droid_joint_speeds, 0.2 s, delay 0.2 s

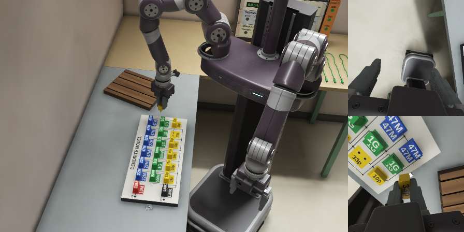R joints 49 37 50 111 1 -18 -55, 194 -343 110, -1 0 -100, 8 -100 0, 18. L joints 7 38 25 80 0 37 -7, 503 242 246, 0 0 -100, 0 -100 0, 94. Torso joints 839. Base. Camera 1270 464 1270, -61 -42 -67, -60 80 4

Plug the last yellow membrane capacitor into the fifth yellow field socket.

[-1.02, 0.08, 0.05, -0.05, -0.02, -0.06, 0.36, 1.00, 0.00, 0.00, 0.00, 0.01, 0.00, 0.00, 0.00, 0.00, 0.000, 0.000, 0.000, 0.00]
